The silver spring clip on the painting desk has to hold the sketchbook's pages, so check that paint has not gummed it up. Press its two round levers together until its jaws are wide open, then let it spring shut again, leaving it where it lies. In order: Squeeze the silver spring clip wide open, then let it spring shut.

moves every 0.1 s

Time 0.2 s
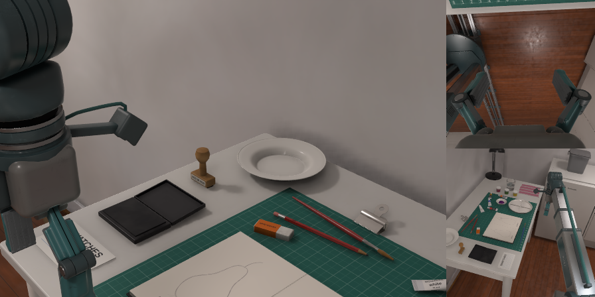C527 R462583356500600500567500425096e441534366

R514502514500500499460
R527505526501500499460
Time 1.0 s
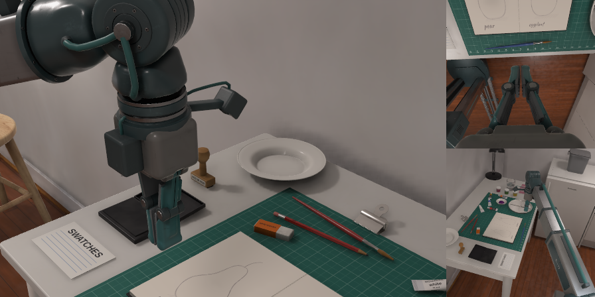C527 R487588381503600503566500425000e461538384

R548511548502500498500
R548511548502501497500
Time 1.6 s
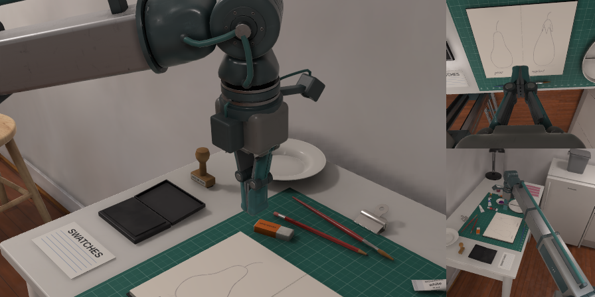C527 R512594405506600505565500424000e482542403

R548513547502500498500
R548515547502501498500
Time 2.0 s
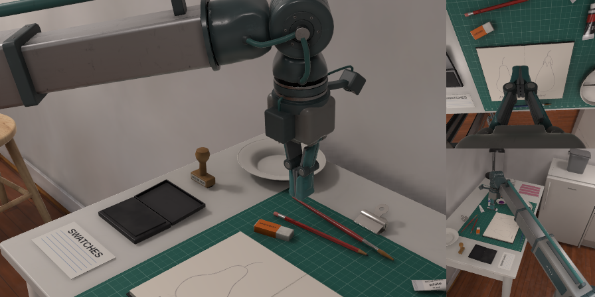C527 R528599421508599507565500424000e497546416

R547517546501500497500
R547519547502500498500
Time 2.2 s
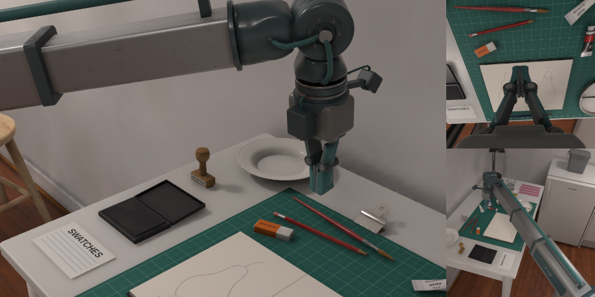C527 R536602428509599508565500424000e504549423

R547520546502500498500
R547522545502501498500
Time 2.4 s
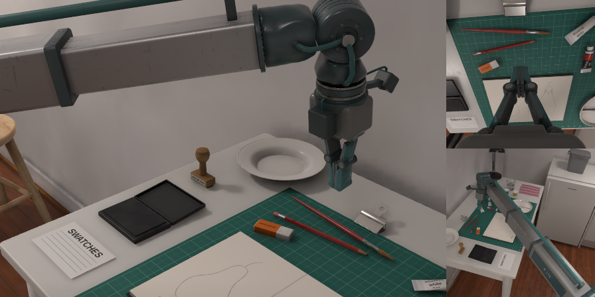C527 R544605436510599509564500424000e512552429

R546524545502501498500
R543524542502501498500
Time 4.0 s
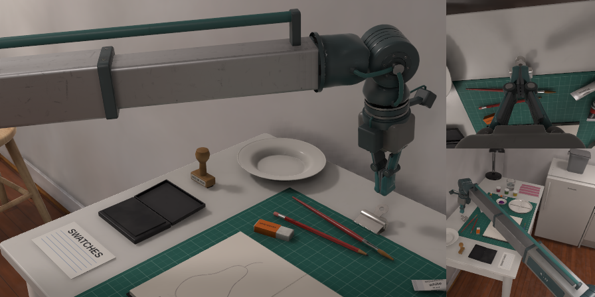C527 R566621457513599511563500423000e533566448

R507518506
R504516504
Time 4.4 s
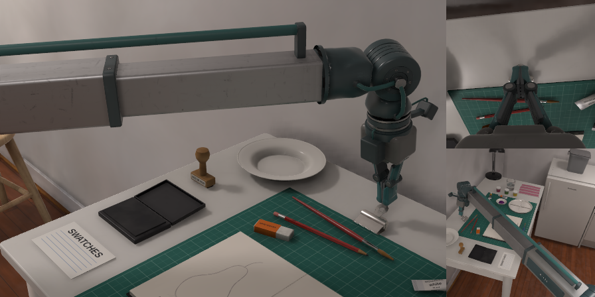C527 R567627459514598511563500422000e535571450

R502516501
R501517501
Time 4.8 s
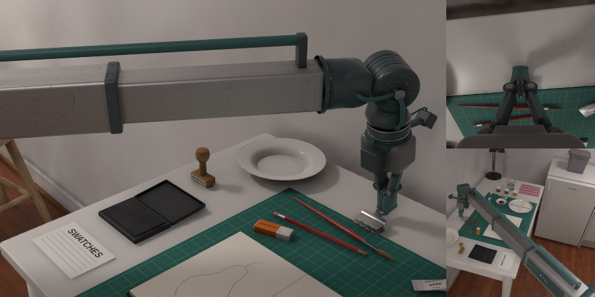C527 R568631459514598511563500422000e535575450

R500520500
R500519500
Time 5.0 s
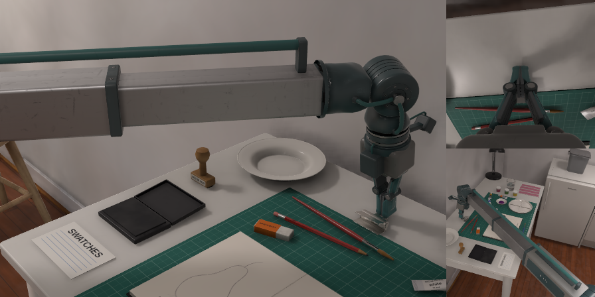C527 R568632459514598511563500422000e535577450

hold
hold
R501507501
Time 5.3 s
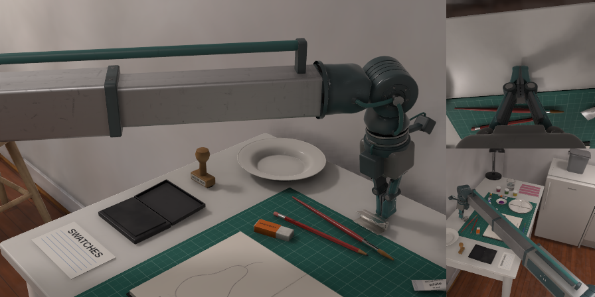C527 R568633459514598511563499422000e535578450

R501499500
R500489500
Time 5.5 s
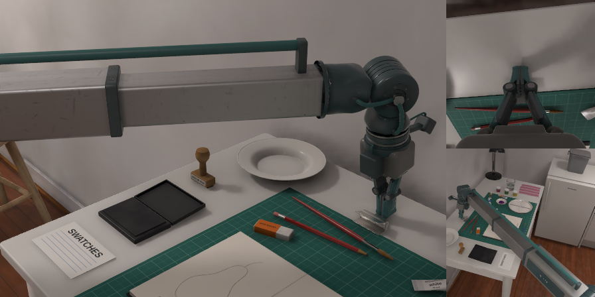C527 R568632459514598511563500422000e535577450

R498481498
R497476497
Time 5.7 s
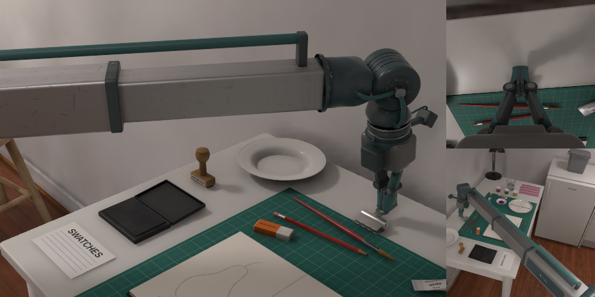C527 R568629459514598511563500422000e535574450

R497474497
R497479498
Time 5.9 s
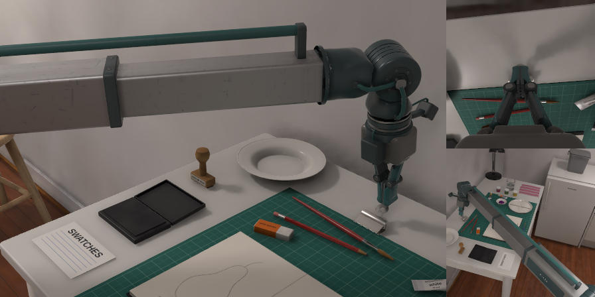C527 R567625458514598511563500422000e535570450

R498487499
hold
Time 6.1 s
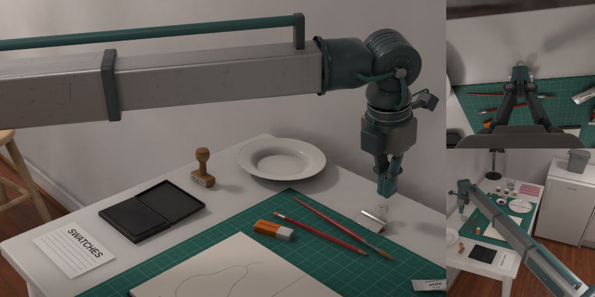C527 R567622458514598511563500422000e534567449

hold
hold
R499490500500500500540
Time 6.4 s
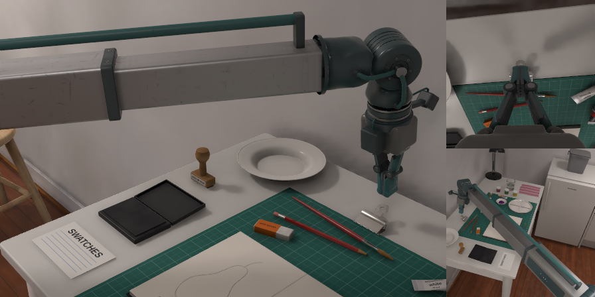C527 R567622458514598511563500422000e534567449

R498479500500500500540
R492465499500500500540
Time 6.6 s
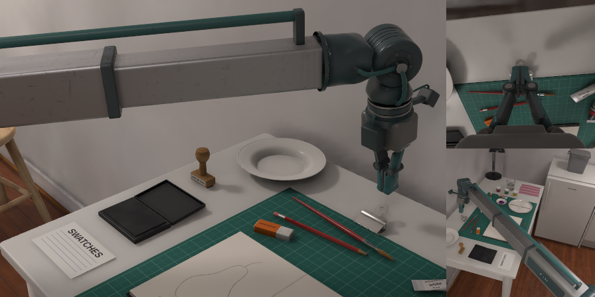C527 R567619458514598511563500422003e534565449

R484458498500500500540
R475456496500500500540
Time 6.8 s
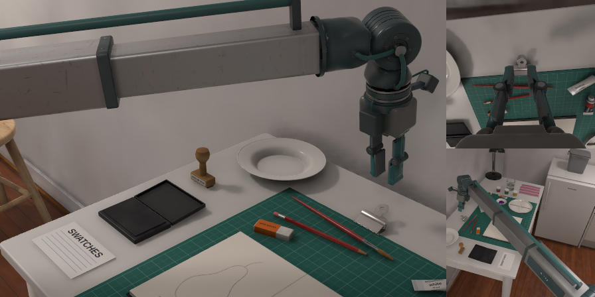C527 R565614458514598511563500422021e532559449

R468459495500501500540
R465466495501501500540
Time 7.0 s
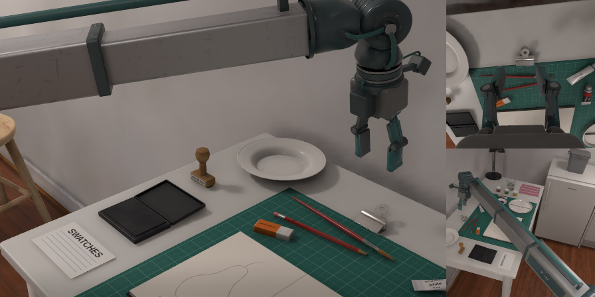C527 R560605457514598511563500422056e527552448

R465474495500500500540
R469482496
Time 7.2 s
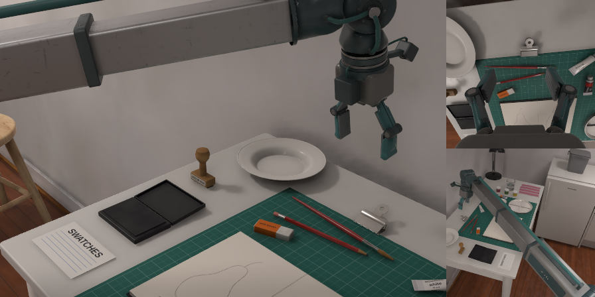C527 R553600456514598511562500422084e521548447

R475488497
R485494498
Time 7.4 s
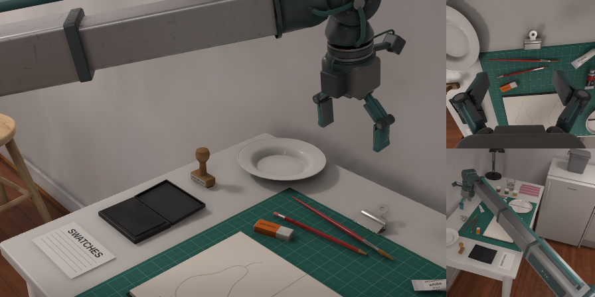C527 R549598455514598511563500422096e516546447

R493497499
hold
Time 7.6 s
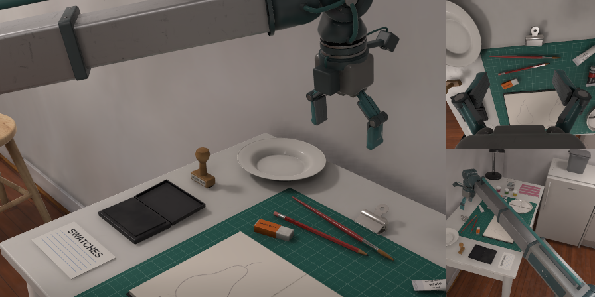C527 R547597455514598511563500422096e515545447

hold
hold
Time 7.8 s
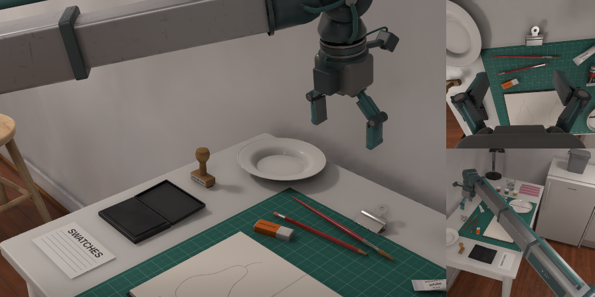C527 R547597455514598511563500422096e515545447

hold
hold
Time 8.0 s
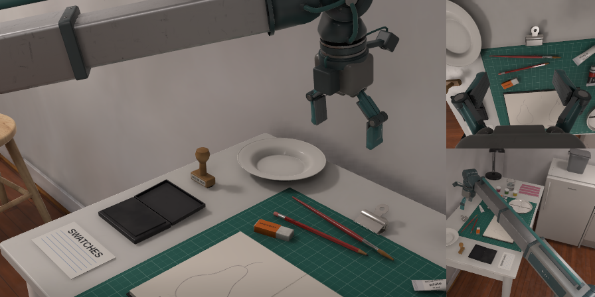C527 R547597455514598511563500422096e515545447

hold
hold
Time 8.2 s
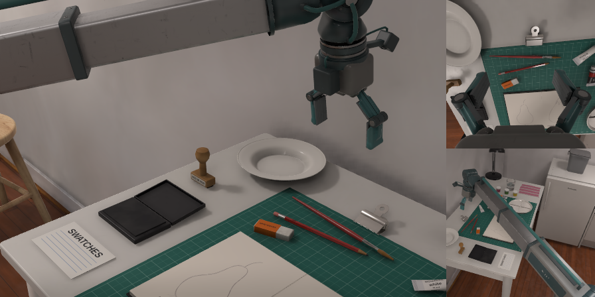C527 R547597455514598511563500422096e515545447

hold
hold
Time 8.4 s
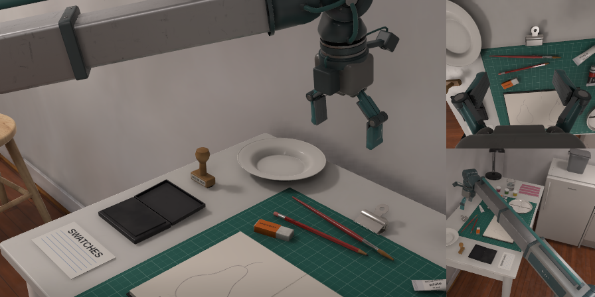C527 R547597455514598511563500422096e515545447

done
